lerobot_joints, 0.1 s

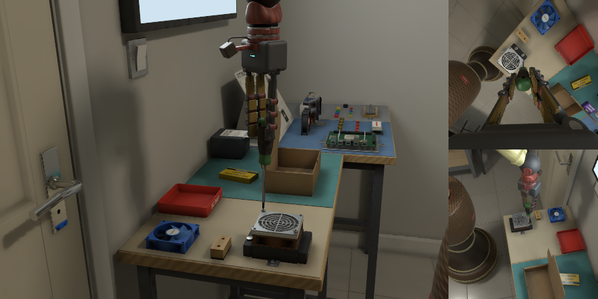R joints 6 5 29 95 0 50 109, 561 -52 255, 1 0 -100, 91 -41 1, 31. Torso joints 253. Camera 104 754 506, 54 -78 -30, -83 -56 -3
{"j1.pos": 5.7, "j2.pos": 5.5, "j3.pos": 28.7, "j4.pos": 95.4, "j5.pos": 0.0, "j6.pos": 49.8, "j7.pos": 108.9, "grip.pos": 23, "t1.pos": 253.1}

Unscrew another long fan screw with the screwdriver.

{"j1.pos": 5.7, "j2.pos": 5.3, "j3.pos": 28.8, "j4.pos": 95.5, "j5.pos": 0.2, "j6.pos": 49.6, "j7.pos": 137.2, "grip.pos": 15, "t1.pos": 253.1}
